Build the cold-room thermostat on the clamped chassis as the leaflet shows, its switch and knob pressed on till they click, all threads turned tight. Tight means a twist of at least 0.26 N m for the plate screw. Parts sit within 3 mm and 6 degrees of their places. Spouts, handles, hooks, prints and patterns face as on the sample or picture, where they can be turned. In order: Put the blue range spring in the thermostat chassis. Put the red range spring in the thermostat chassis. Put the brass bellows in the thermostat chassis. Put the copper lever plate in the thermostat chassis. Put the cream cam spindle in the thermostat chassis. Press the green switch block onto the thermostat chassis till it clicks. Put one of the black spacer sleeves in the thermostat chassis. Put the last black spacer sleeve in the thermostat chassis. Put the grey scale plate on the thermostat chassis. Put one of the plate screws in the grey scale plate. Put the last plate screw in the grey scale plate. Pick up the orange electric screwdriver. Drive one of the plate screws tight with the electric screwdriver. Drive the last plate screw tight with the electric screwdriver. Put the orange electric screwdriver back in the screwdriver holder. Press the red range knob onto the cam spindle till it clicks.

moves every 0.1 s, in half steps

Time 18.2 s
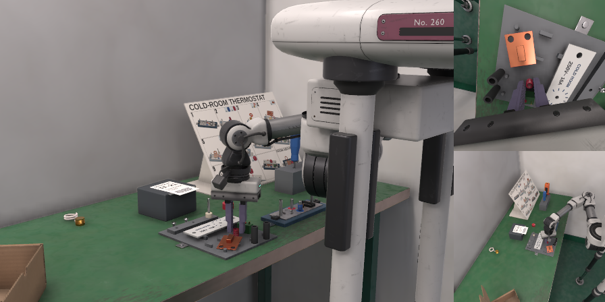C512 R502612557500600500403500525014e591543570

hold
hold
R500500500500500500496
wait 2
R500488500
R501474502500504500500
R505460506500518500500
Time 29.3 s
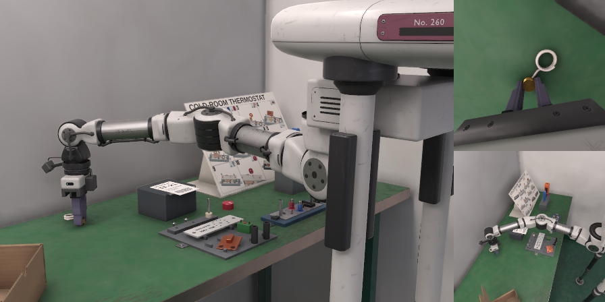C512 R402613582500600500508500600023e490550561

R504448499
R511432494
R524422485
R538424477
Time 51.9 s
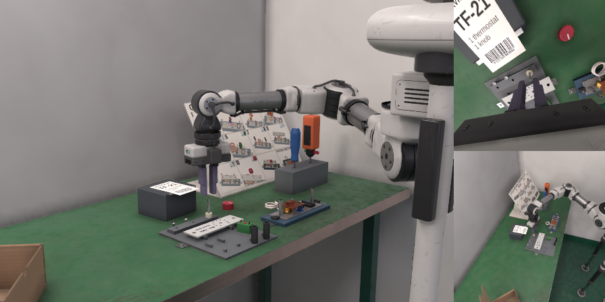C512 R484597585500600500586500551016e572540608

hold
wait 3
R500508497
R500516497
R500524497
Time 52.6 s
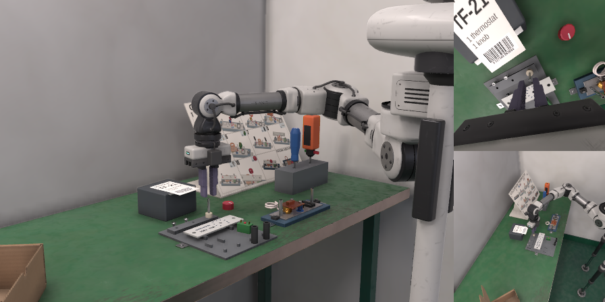C512 R484598584500600500586500551016e572541608

R500528500
R500526500
R500518500
R500508500
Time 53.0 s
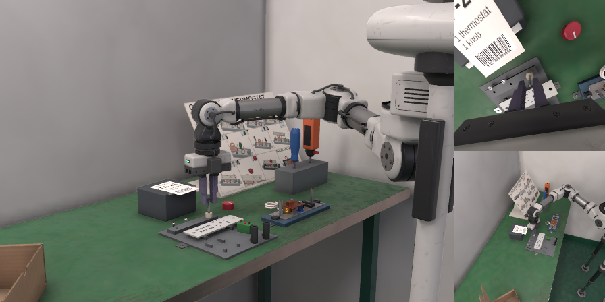C512 R484603584500600500586500551016e572543608

hold
hold
R500500500501500502484
hold
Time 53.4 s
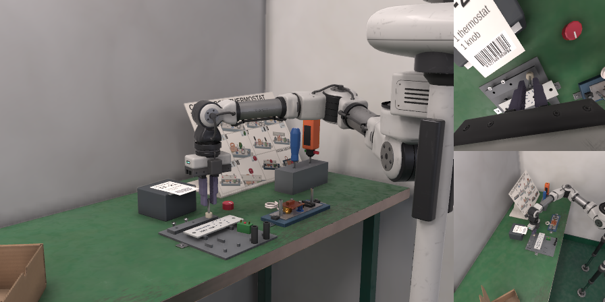C512 R484604584499600500586500551016e572543609

hold
hold
hold
hold
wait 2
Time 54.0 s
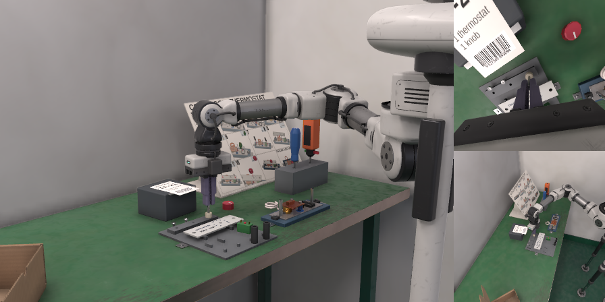C512 R485604584500600501586500551005e572543609

R499488498500498500500
R500474500500494500500
R506458501500480500500
R515454506500464500500
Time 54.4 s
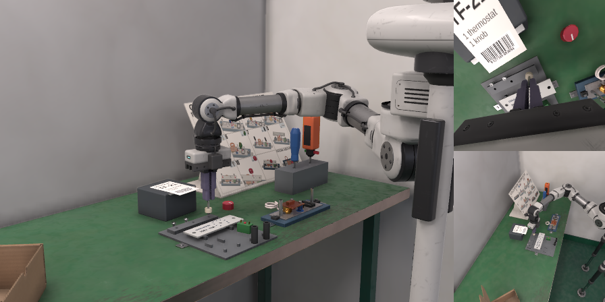C512 R485599584500600501583500556005e572541608

R537466511500452500500
R559484519498446501500e559510512
R573494523498442501500e575518513
R579498524500440500500
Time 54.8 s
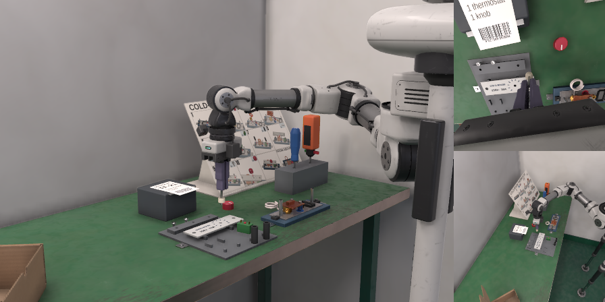C512 R495594587499600500557500582005e584542610

R579496524500438500500
R579496524500436500500
R579496524500436500500
R579498524500438500500
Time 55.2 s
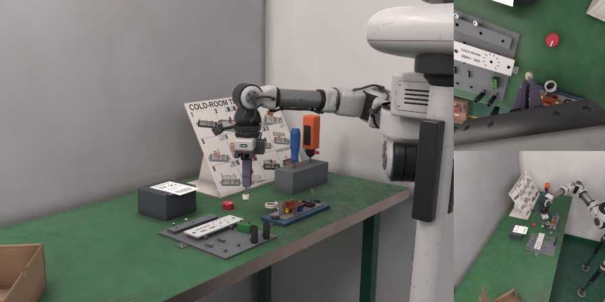C512 R512594592499600500516500599005e600545611

R579498524500438500500
R580498525500438500500
R577496525500436500500
R579496524500436500500e579492474
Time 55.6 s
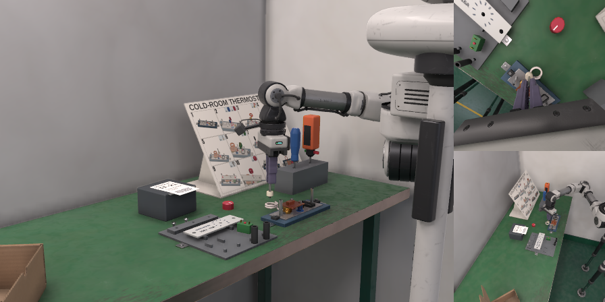C512 R528593597499600500472500596005e617549608

R579498524500436500500e583486469
R577498522500440500500
R566510518500450500500
R552520517500462500500
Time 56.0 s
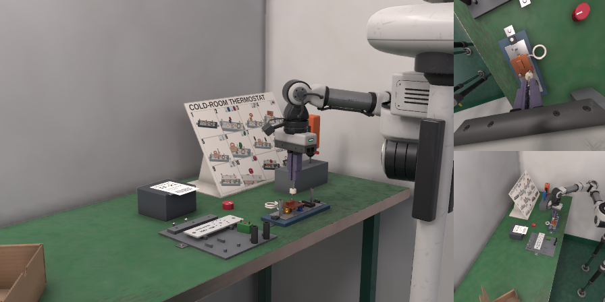C512 R543593602499600500436500577005e633549602

R532526510500478500500
R512524505
R500516500
hold
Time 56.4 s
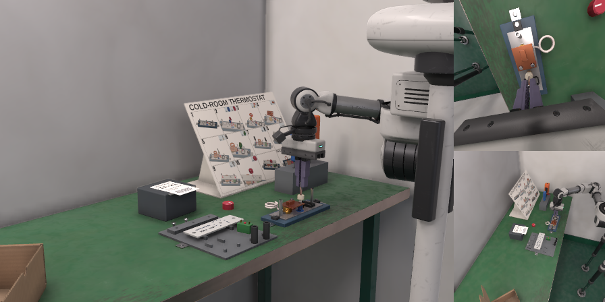C512 R547598603499600500429500570005e638553600

hold
hold
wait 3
R504506502
R505510503502500499500
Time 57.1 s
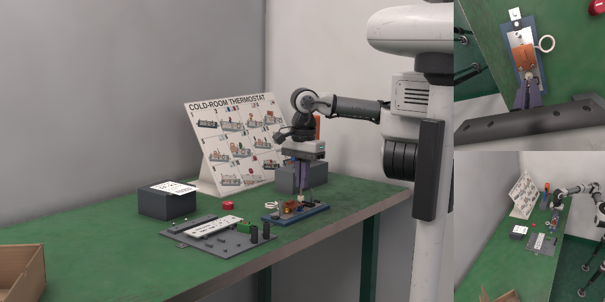C512 R548599603499600500429500570005e638553600

R503514503
R501514502
R500514500
R500512500
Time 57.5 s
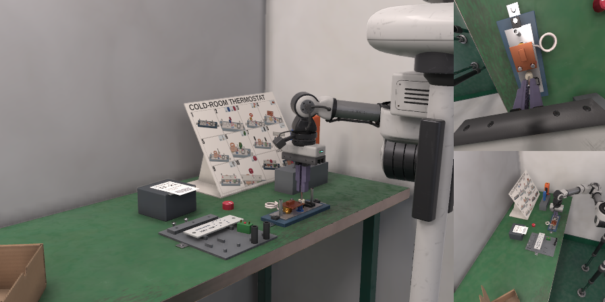C512 R548602603500600500429500570005e638554600

hold
hold
R500502500500500500510
R500502500500500500509
hold
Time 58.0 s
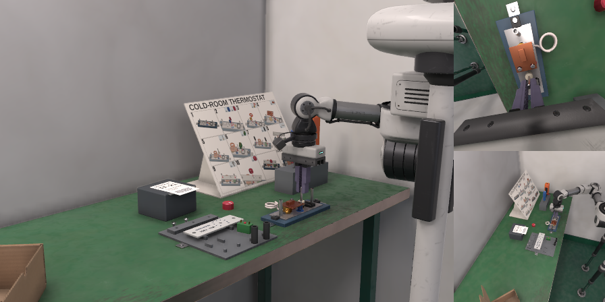C512 R548602603500600500429500570014e638555600

hold
hold
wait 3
R500486500
R500472500
